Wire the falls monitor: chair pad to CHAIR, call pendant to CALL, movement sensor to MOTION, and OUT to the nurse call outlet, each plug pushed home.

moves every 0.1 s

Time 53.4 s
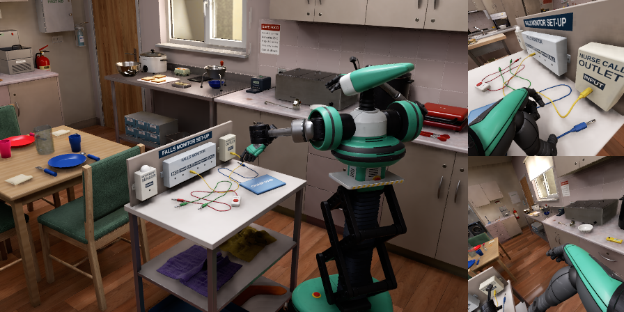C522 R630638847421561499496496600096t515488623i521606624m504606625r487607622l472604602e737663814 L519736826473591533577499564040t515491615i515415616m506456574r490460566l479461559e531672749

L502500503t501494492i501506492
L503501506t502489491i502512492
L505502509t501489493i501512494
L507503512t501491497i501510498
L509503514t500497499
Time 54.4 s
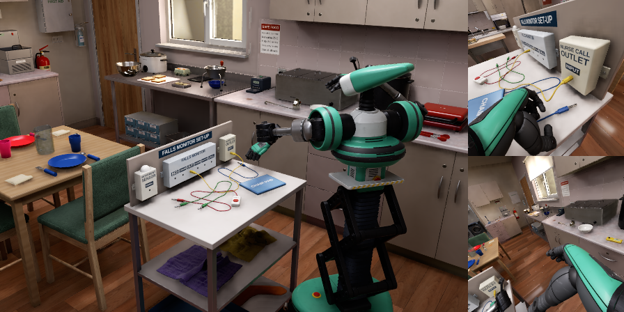C522 R630638847421561499496496600096t515488623i521606624m504606625r487607622l472604602e737663814 L525740840473591532577500564015t517475607i517433608m506456574r490460566l479461559e539675761

L502507514t501497498i501504498m500500499r500500498l500500499
L498509513t500501500i500501500m500500501r499500500l500500501
L495510512t500498500i500502500m500500499r500500499l500500499
L492511511t500499501i499498501m500500501r500500501l500500501
L490511508
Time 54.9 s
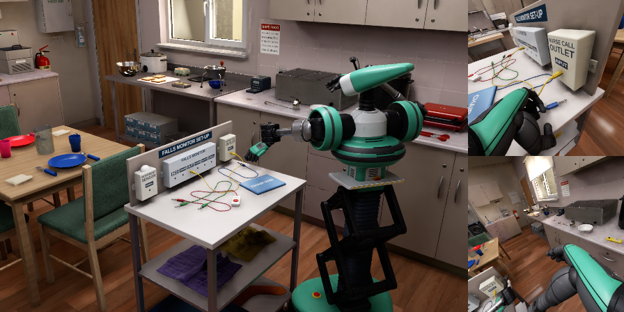C522 R630638847421561499496496600096t515488623i521606624m504606625r487607622l472604602e737663814 L524744846473591532577500564012t517473606i518435607m506456574r490460565l479461559e545677767

L489511505
L488509501i500499500
L487507498
L486504494
L486503492
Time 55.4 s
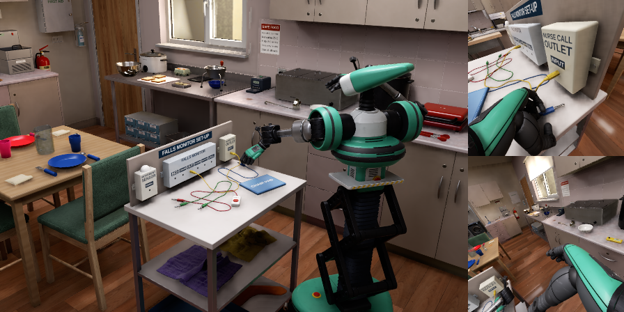C522 R630638847421561499496496600096t515488623i521606624m504606625r487607622l472604602e737663814 L517749845473591532577500564013t517473606i517433608m506456574r490460566l479461560e546679767

L488502492
L491501493
L494500495
L496500496
L498500498
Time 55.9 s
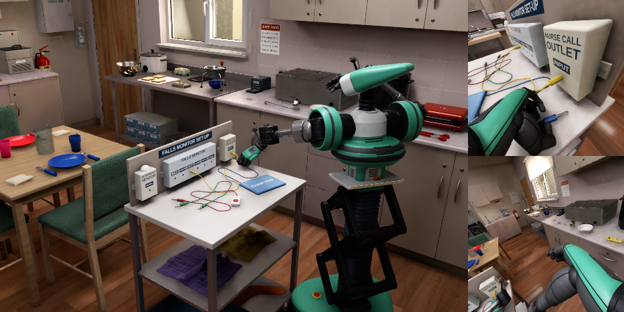C522 R630638847421561499496496600096t515488623i521606624m504606625r487607622l472604602e737663814 L513749843473591533577500564013t517473606i517433608m506456574r490460566l479461560e543679764

hold
hold
L502501501
L502505501
L501508501
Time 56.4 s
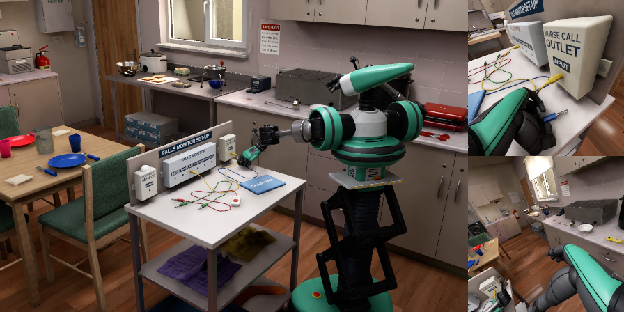C522 R630638847421561499496496600096t515488623i521606624m504606625r487607622l472604602e737663814 L513751843473591532577500564013t517473606i517433608m506456574r490460566l479461560e544679764

L500508500
L500507500t500497500i500503500
L500506500t500495500i500505500
hold
L500501500i500505500
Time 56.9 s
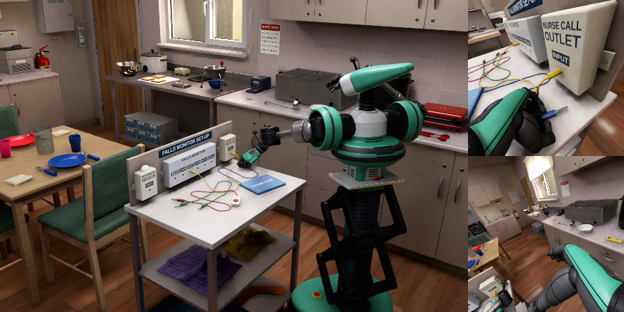C522 R630638847421561499496496600096t515488623i521606624m504606625r487607622l472604602e737663814 L513754843473591533577500564007t518469606i518438608m506456574r490460566l479461560e545681765

Li501505500
Lt500498500i501505500
Lt500497500i501505500
Lt500498499i500503499l500500499
Lt501490495i502510494m500500497r500500498l500500498
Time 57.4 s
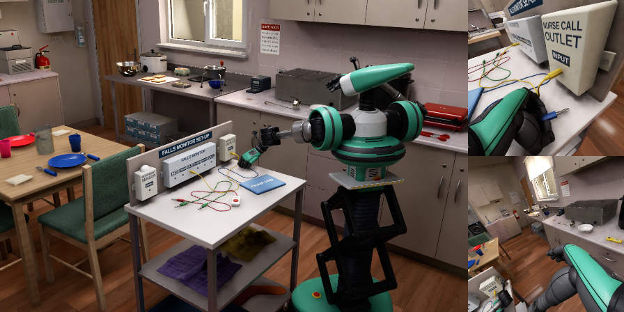C522 R630638847421561499496496600096t515488623i521606624m504606625r487607622l472604602e737663814 L513754843473591533577500564003t518467606i519442608m506456574r490460566l478461559e545681765

Lt502484491i503516490r500500497l501500497
L500501500t501487493i502513492m500500497r500500497
Lt501492497i501508496m500500497r500500497l501499497
L501499499m500500497r500500497
L505496496t501490495i500510494m500500497r500500497l500500498e496494498
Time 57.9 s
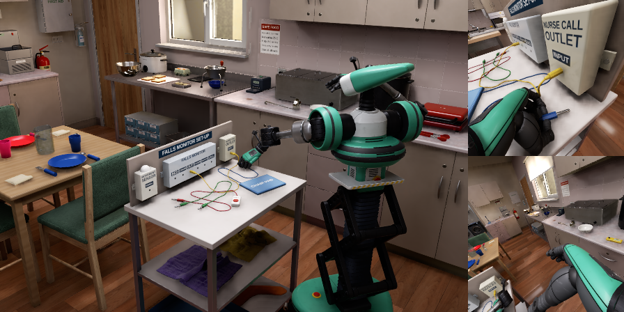C522 R630638847421561499496496600096t515488623i521606624m504606625r487607622l472604602e737663814 L514754843473591533577500564002t518466606i519443608m506456569r490460561l479460555e545681765

L509490493t501489495i501511494m500500497r500500497l500500498
L513481488500499500500t501492496i501509496m500500497l500500498
L515475483m500500497r500499497l500499498
L515469479500498500500t501490495i502510494m500500497l500499498
L512467475500497500500t501488494i502512493
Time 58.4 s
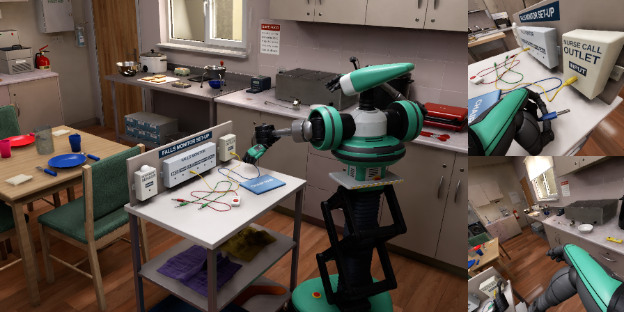C522 R630638847421561499496496600096t515488623i521606624m504606625r487607622l472604602e737663814 L521742835472590532575500566001t518466606i521443608m507456564r490459557l478459552e538676759

L505469471499497500500t501486493i501514491m500499498r500499499l500499499
L495473467499497500500t502485492i500515491l500499499
L484477464500496500500t503483490i499516490r499499499
L476481462500496500500t504482489i501517489r499499499e481485464
L471485461499497499500e483484462
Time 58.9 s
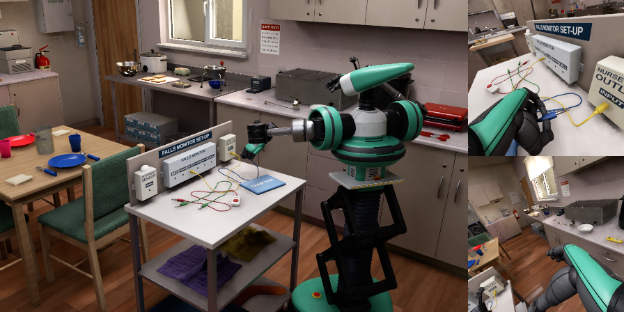C522 R630638847421561499496496600096t515488623i521606624m504606625r487607622l472604602e737663814 L516731819470590531572500570001t517466606i519444608m506455563r490458556l478458551e528670743

L468488460499497499500t503482490
L466492459500496500500t502485492i503514491r500499499
L465494459500496500500t501490495i501510494m500499499
L464496459499497500500t501492496i502508496
L464497459499497500500
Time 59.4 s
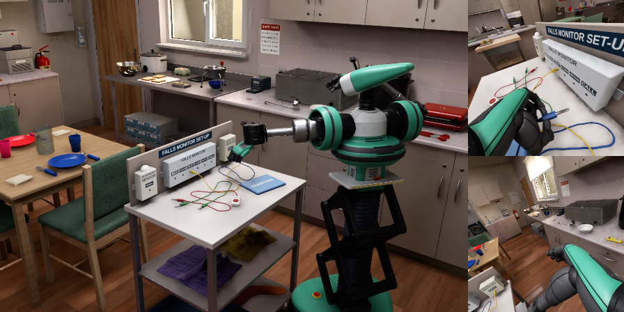C522 R630638847421561499496496600096t515488623i521606624m504606625r487607622l472604602e737663814 L497726795469591528568500574002t517466606i519443608m506454562r490457555l478458551e523663721

L464498460500497500500i502509495
L463499460500496500500
L463500460500496500500
L463500460500497500500
L463501460500497500500
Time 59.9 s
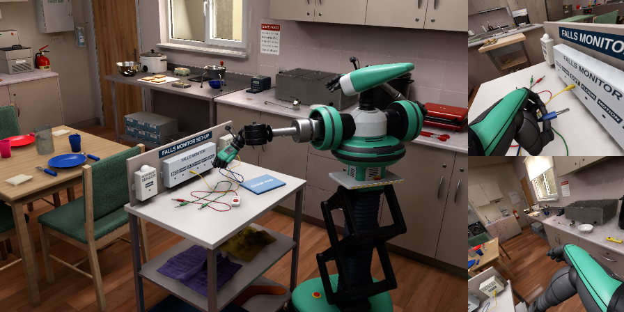C522 R630638847421561499496496600096t515488623i521606624m504606625r487607622l472604602e737662814 L480726776468591527563500577002t518466606i519443609m506454562r490457555l478458551e524658704

L462502462500496501500
L462506464
L462510468499497500500m500501501
L462514476500496500500t501489495i502512493
L466516486500496500500t501487494i502513492
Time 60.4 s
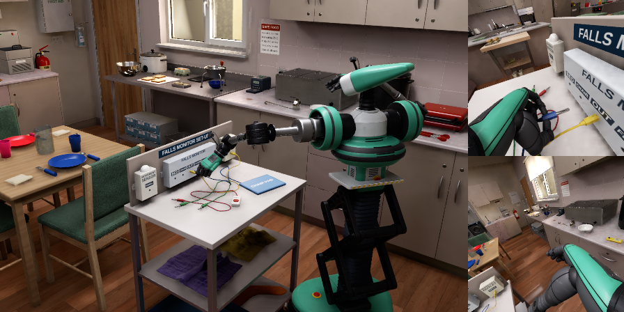C522 R630638847421561499496496600096t515488623i521606624m504606625r487607622l472604602e737662814 L458731757466591524558500582002t517466606i519443609m507455563r490457555l478458551e525655697

L472515494t501486492i502515490
L480513499500498500500t501484491i502516489
L487509501t502482489i502517488
L492506502t503483490i502516489
L496503501t502488494i502512493m500500499
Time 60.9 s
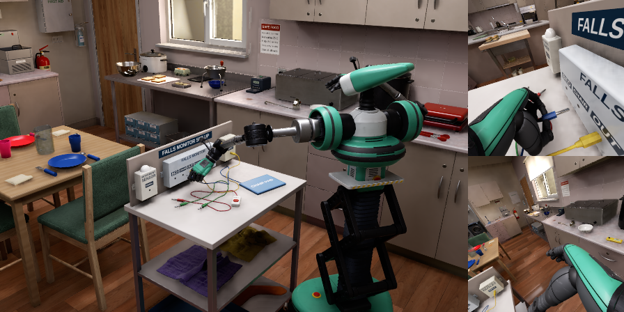C522 R630638847421561499496496600096t515488623i521606624m504606625r487607622l472604602e737662814 L449737757465591523556500583001t517466606i518444608m507455563r490457555l478458551e524658703

L498501500t501492496i501508495
hold
Li502509495
hold
hold
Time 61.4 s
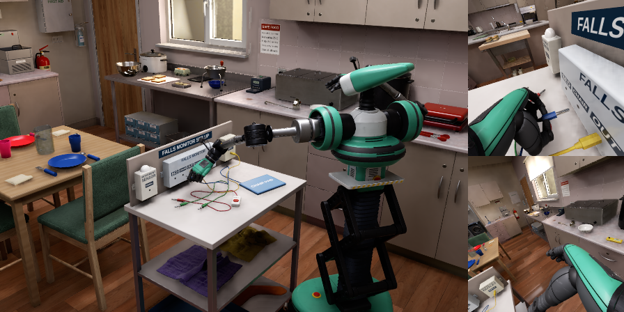C522 R630638847421561499496496600096t515488623i521606624m504606625r487607622l472604602e737662814 L449737757465591523556500583002t517466606i519443608m507455562r490457555l478458551e524658703

L500500501
L498500503
L497499504
L496499504
L496499503
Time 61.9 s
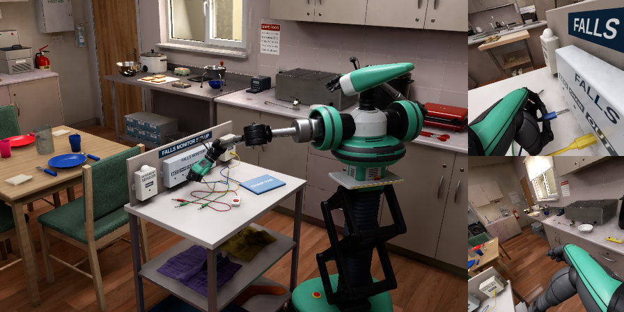C522 R630638847421561499496496600096t515488623i521606624m504606625r487607622l472604602e737662814 L448737758465591523556500583002t517466606i519443608m507455562r490457555l478458551e524659705

L496499504
L496499504
L496500504
L495500503
L495499503
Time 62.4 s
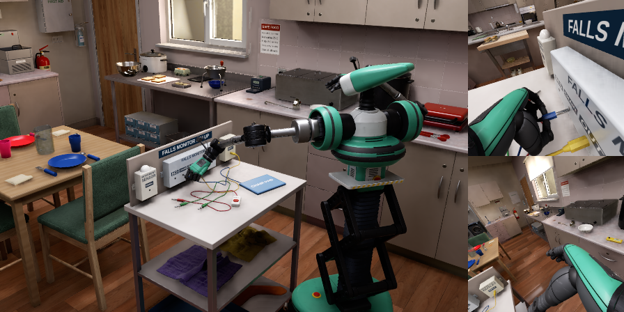C522 R630638847421561499496496600096t515488623i521606624m504606625r487607622l472604602e737662814 L445737760465591523556500583002t517466606i519443608m507455562r490457555l478458551e523660707

L496499504
L497499504
L498498504
L497498503t500491495i502511494m500500501
L496499504t500489494i502513493
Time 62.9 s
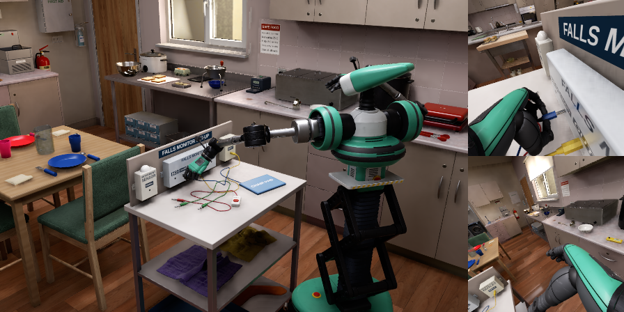C522 R630638847421561499496496600096t515488623i521606624m504606625r487607622l472604602e737662814 L443736762465591523556500583002t517466606i520443608m507455562r490457555l478458551e523661709

L496500504t501487493i502514491
L496500505t501485492i501516490
L496500505t501484491i501517489
L496500505t502483490i502518488
L496500505
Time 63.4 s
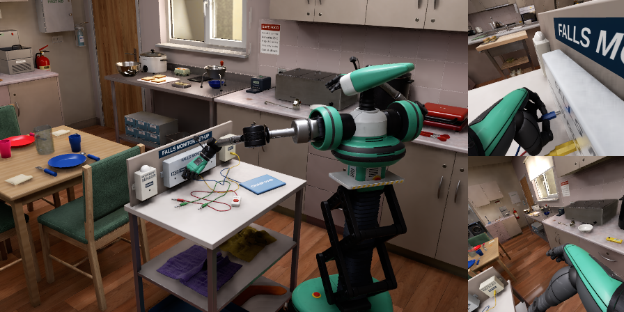C522 R630638847421561499496496600096t515488623i521606624m504606625r487607622l472604602e737662814 L441736763465591523556500583001t516465606i519443608m507455563r490457555l478458551e523663712

L496500505
hold
hold
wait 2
L498500503
hold
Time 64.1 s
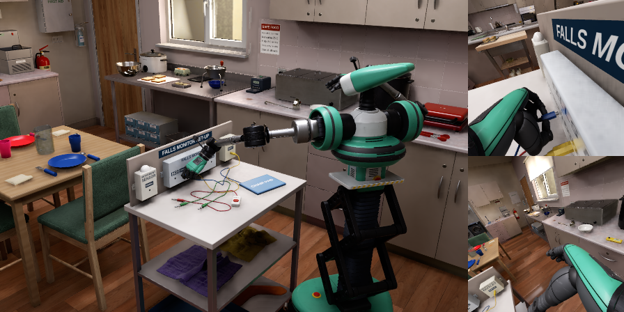C522 R630638847421561499496496600096t515488623i521606624m504606625r487607622l472604602e737662814 L441736764465591523556500583001t516465606i518443608m507455563r490457555l478458551e523663713

L496500505
L496501506
L495501506
L495500506
L494501507
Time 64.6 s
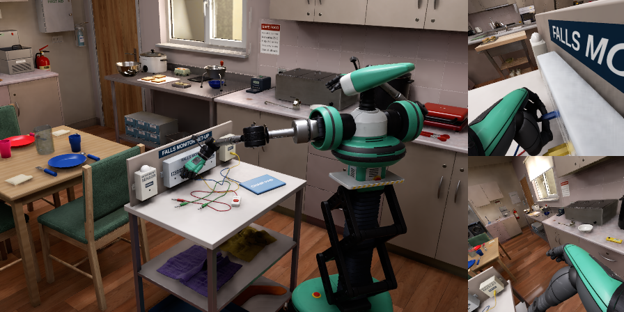C522 R630638846420561499496495600096t515488623i521606624m504606625r487607622l472604602e737662814 L439736765465591523556500583001t515465605i518443608m507455563r490457555l478458551e523664716

L494501507
L494501507
L493501507
hold
hold
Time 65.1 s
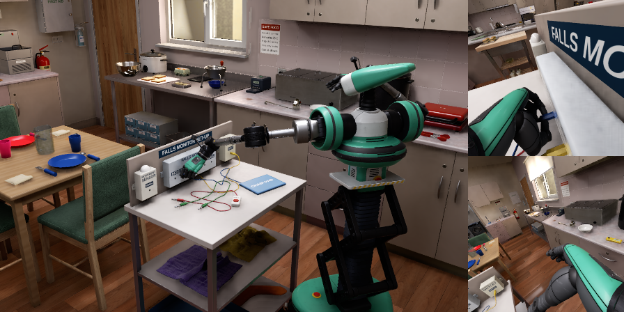C522 R631637846420561499496495600096t515488623i521606624m504606625r487607622l472604602e737662814 L439736765465591523555500583001t514465605i518443608m507455563r490457555l478458551e523665717

hold
L497501503
L500500500
L502500498
L503500497
hold
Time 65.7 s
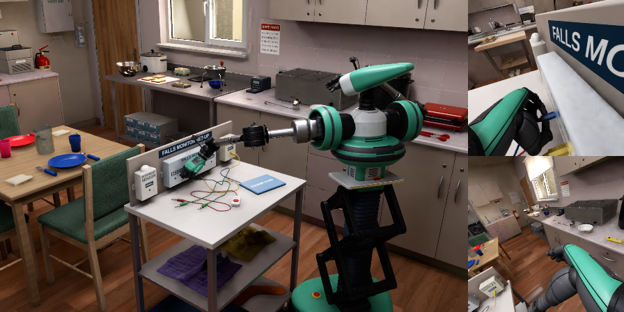C522 R630638847421561499496496600096t515488623i521606624m504606625r487607622l472604602e737662814 L439736765465591524556500583001t516465606i518443608m507455563r490457555l478458551e523664714

Lt503485492i503516490
L501499499t503484491
Lt503483490i504517488
Lt502487493i502514492
L500499499t501495498i501505498
L499499500t500501500i501500500
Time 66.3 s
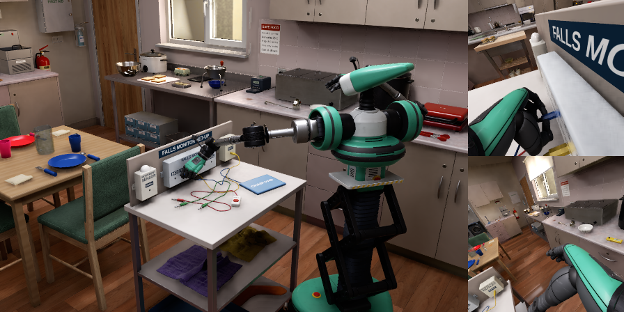C522 R630638847421561499496496600096t515488623i521606624m504606625r487607622l472604602e737662814 L439736765465591524556500583001t516465606i519443609m507455563r490457555l478458551e523664714

Lt500501500i500499500
L500499499t500502500i500498499
L502494498t500503499i500498499
L504488497t500506500i499493499m500500502r500501501l500501501
L511483498500502501500t501507501i499493499m500501506r500503503
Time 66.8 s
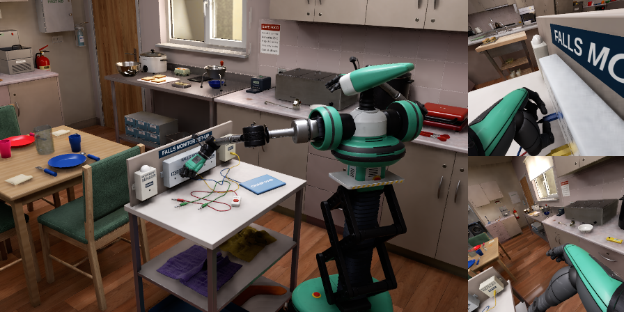C522 R630638847421561499496496600096t515488623i521606624m504606625r487607622l472604602e737662814 L440734764465591523556500583008t516470606i519438608m507455563r490457556l478458551e523663713

L518481500500506501500t501503501m500502507r500501505l501502505
L525481504501510500500i499498500m500501507r500501504l501501504
L530483508501513500500m500500505r500500507l501501506
L534486512501515501500m500499504
L537490515501517501500r500500504l501501503
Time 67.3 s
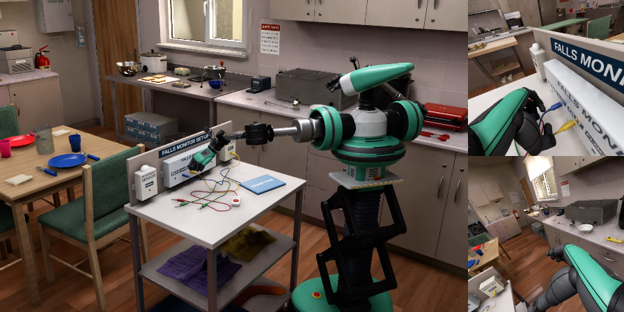C522 R630638847421561499496496600096t515488623i521606624m504606625r487607622l472604602e737662814 L453725767468590530570501571013t517473607i517433608m507457573r490459564l479461558e525656700

L539492516501519500500
L539492515501519500500l500500501
L538491515502519500500
L538491516502518500500
L538491516502518500500e506495486
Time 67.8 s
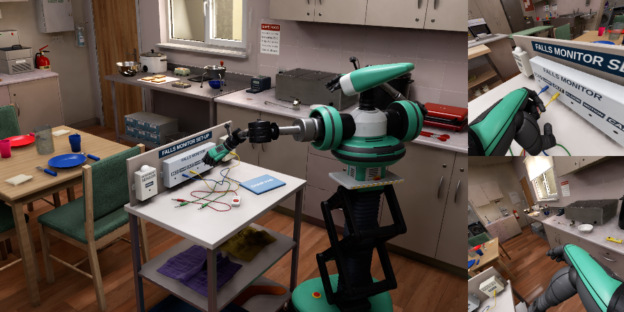C522 R630638847421561499496496600096t515488623i521606624m504606625r487607622l472604602e737662814 L474720776479589541590500544013t517473607i517433608m507456574r490459566l479461560e528650691

L538492516502519500500e506497487
L538492516502519500500
L538492516502519500500
L538491516502518500500
L538491516502518500500
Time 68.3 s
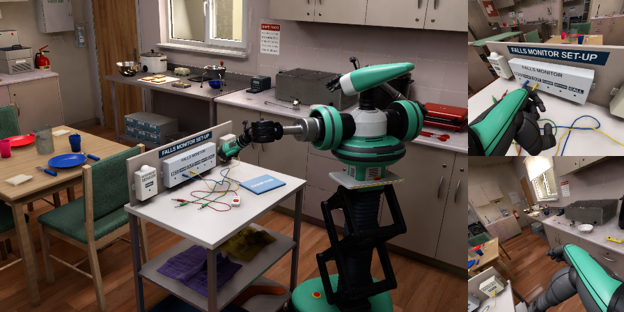C522 R630638847421561499496496600096t515488623i521606624m504606625r487607622l472604602e737662814 L494716786494587548599500512013t517473607i517433608m507456574r490459566l479461560e531648685

L538491516502519500500
L537491516501519500500
L532493514501516499500
L526494511501512499500
L518495508501509499500
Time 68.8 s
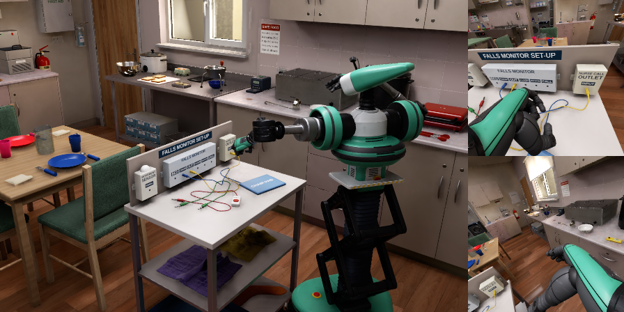C522 R630638847421561499496496600096t515488623i521606624m504606625r487607622l472604602e737662814 L512712794508586550599500483013t517473607i517433608m507456574r490459566l479461560e532647684

L512497505501506500500
L506499502
hold
hold
B500501501
B497505507
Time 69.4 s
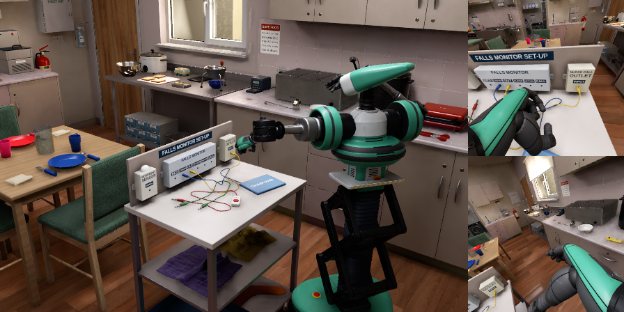C522 R630638847421561499496496600096t515488623i521606624m504606625r487607622l472604602e737662814 L515711795511586550598501478013t517473607i517433608m507456574r490459566l479461560e532647683

B492514519
B486523533
B481530543
B479533547
B479533546
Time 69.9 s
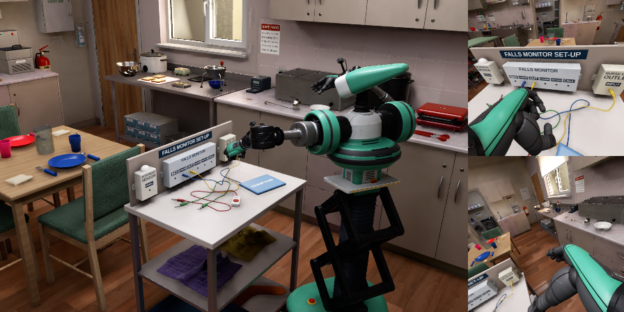C522 R606638833421561490484496599096t515488623i521606624m504606625r487607622l472604602e717662813 L499711767505586551599500490013t517473607i517433608m507456574r490459566l479461560e529647659

B482529540
B487521530
B494511517
B497506510
B497511514
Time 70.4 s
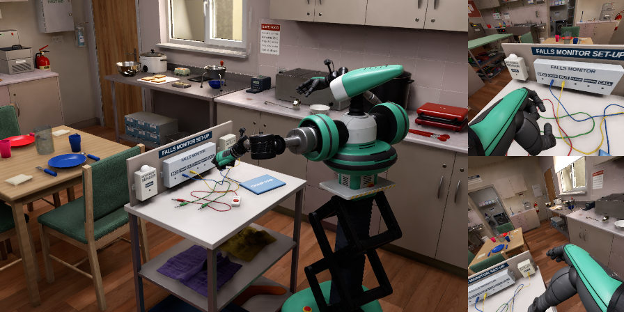C522 R589638819423561483475495597096t515488623i521606624m504606625r487607622l472604602e701662810 L488711744500586551600500499013t517473607i517433608m507456574r490459566l479461560e528647639

B493521526
B489531538
B486537545
B486538547
B487534543
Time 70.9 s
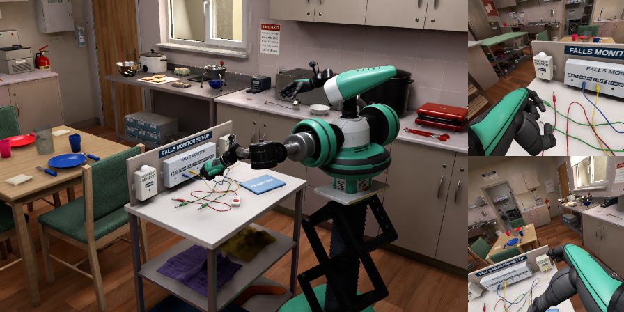C522 R563638799426561472462495592096t515488623i521606624m504606625r487607622l472604602e676662805 L473712711493586551599500513013t517473607i517433608m507456574r490459566l479461560e528647613

B490526535
B494516522
B498508511
B499509511
B498519522
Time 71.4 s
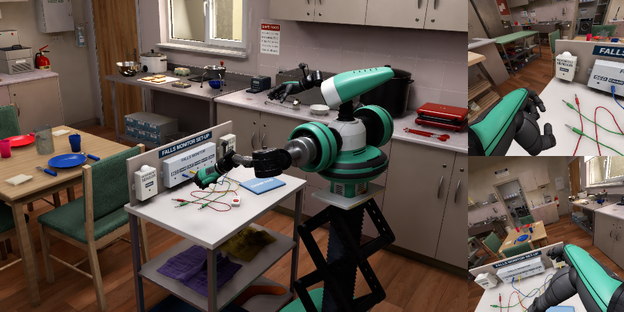C522 R551638787428561466455496589096t515488623i521606624m504606625r487607622l472604602e662662801 L468711692489586550598501520013t517473607i517433608m507456574r490459566l479461560e529647597

B496530536
B495538545
B494541548
B494539545
B496532537
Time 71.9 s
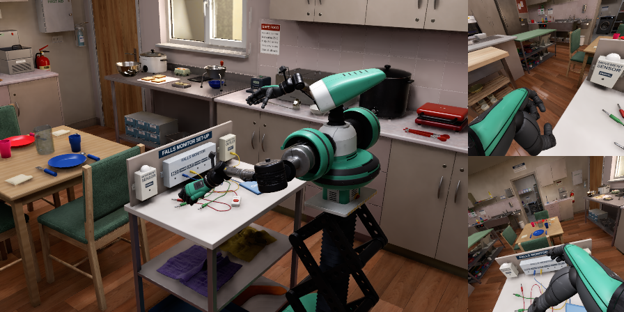C522 R524638759434561456442496581096t515488623i521606624m504606625r487607622l472604602e632662792 L456712653482586548594500535013t517473607i517433608m507456574r490459566l479461560e532647570

B498520525
B499509512
B500509513
B502520526
B503534542
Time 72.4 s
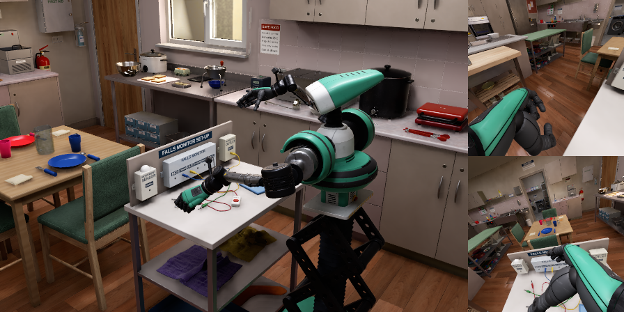C522 R514638749437560450436496576096t515488623i521606624m504606625r487607622l472604602e617662786 L455710637477586546591501542013t517473607i517433608m507456574r490459566l479461560e535647557

B503543551
B503545553
B503539548
B502528535
B501514518
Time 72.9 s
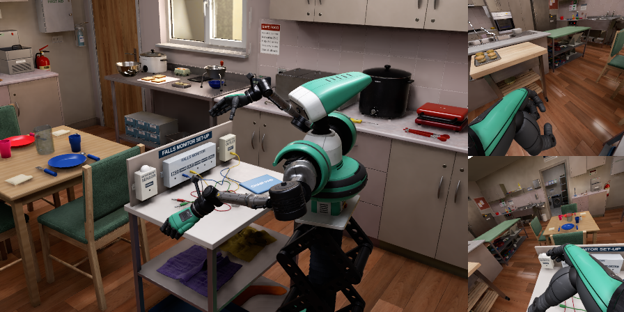C522 R486638712447561441423496564096t515488623i521606624m504606625r487607622l472604602e584662771 L447712593471586542582500557013t517473607i517433608m507456574r490459566l479461560e542647531

B502509513
B506518524
B510533542
B512544554
B513547556
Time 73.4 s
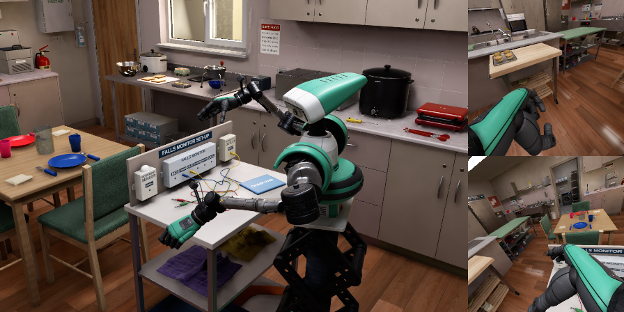C522 R473638694454560435417496555096t515488623i521606624m504606625r487607622l472604602e562662759 L448711570466586538575501566013t517473607i517433608m507456574r490459566l479461560e547647517

B511541548
B507526532
B503511516
B506510516
B512521530
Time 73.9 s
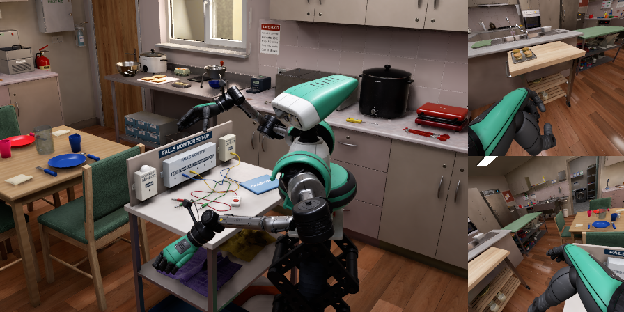C522 R460637669461560430411495546096t515488623i521606624m504606625r487607622l472604602e540662745 L449711543462586534567501574013t517473607i517433608m507456574r490459566l479461560e553647502

B519534548
B522542557
B522542555
B518534544
B510519526
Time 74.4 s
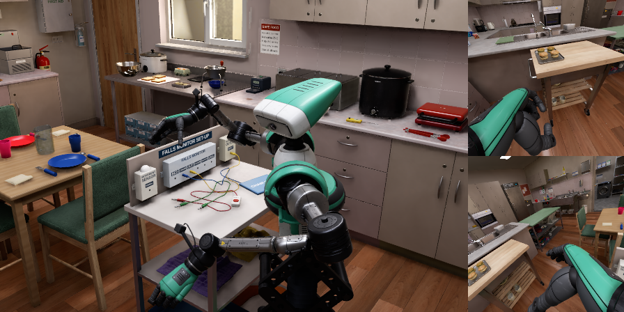C522 R439638627475562425404496529096t515488623i521606624m504606625r487607622l472604602e507662720 L450713502457586528553499585013t517473607i517433608m507456574r490459566l479461560e562647483

hold
hold
hold
hold
hold
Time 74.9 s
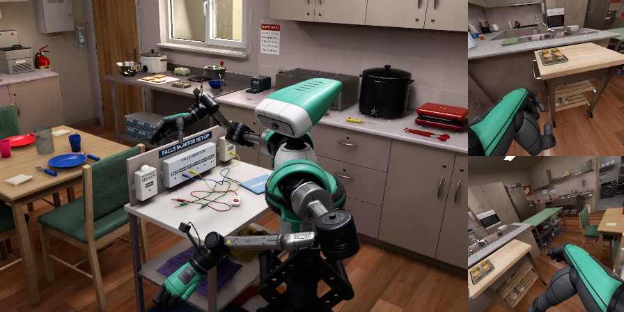C522 R440638628475560424404496528096t515488623i521606624m504606625r487607622l472604602e505662718 L453711502456586526552501586013t517473607i517433608m507456574r490459566l479461560e564647482

hold
hold
hold
hold
hold
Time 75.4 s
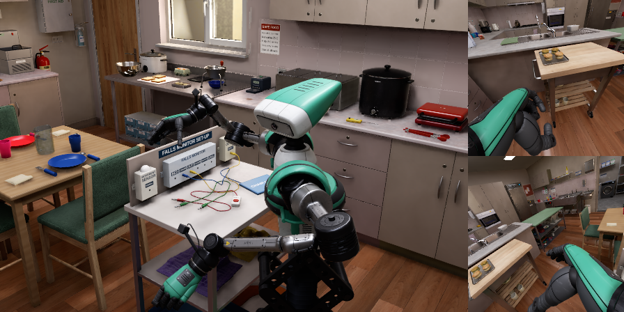C522 R440638627476561424404496527096t515488623i521606624m504606625r487607622l472604602e504662718 L453711502456586526552501586013t517473607i517433608m507456574r490459566l479461560e564647482

hold
Ri499500500m500493500r500499500
Ri497500500m500467494r500480501l501492504
Ri495500500m501445473r501448487l503463506
Ri495500500m502450457r502438457l507439486
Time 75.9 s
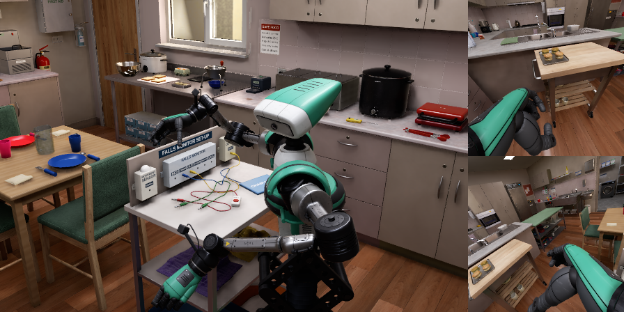C522 R440638627476561424404496527085t515488623i518605624m504570617r488581621l473590608e504662718 L453711501456586526552501586013t517473607i517433608m507456574r490459566l479461560e564647482

Rm502473461r502460447l506448460
Rl504475456
Rm500498493r501499488l500497475
Rm500500495r500500498l501500492
Rr500500498l501500498
